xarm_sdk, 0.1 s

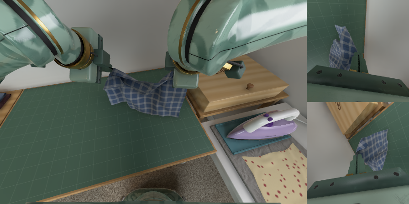R 461 -76 1072, 67 -7 -74, -73 7 -68, 2. L 481 143 1070, 67 -8 -74, 74 -7 67, 1. Base. Head 0 52. Camera 178 0 1282, 62 0 -78, 0 -100 0
right.set_servo_cartesian([460.9, -76.3, 1072.4, -137.5, -0.3, -95.7])
right.set_gripper_position(13)
left.set_servo_cartesian([481.0, 143.5, 1069.8, 137.9, 0.4, 83.9])
left.set_gripper_position(11)
base.move(0.0, 0.0, 0.0)
head.move(0.1, 51.6)

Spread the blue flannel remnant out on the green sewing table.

right.set_servo_cartesian([477.1, -71.8, 1071.7, -133.5, -0.2, -98.4])
right.set_gripper_position(18)
left.set_servo_cartesian([506.9, 150.6, 1069.7, 133.6, 0.4, 81.0])
left.set_gripper_position(19)
base.move(0.0, -0.1, 0.0)
head.move(0.1, 51.7)
